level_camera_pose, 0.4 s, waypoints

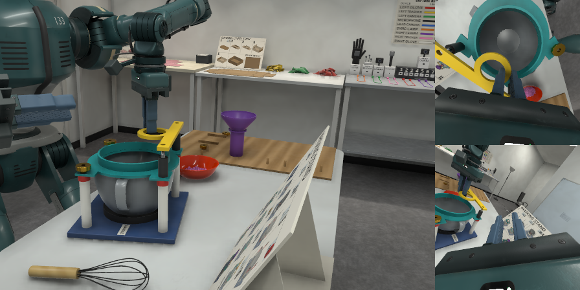R -216 132 579, 79 1 61, 44 -71 -55, 20. L -140 232 878, 0 100 0, -47 0 88, 12. Base. Camera 439, 1 29 96, 100 -4 0
R446533395579501561544429445020 L465558469500600500453500588012 B500500500

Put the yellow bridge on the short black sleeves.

L465560469501600500453500588000
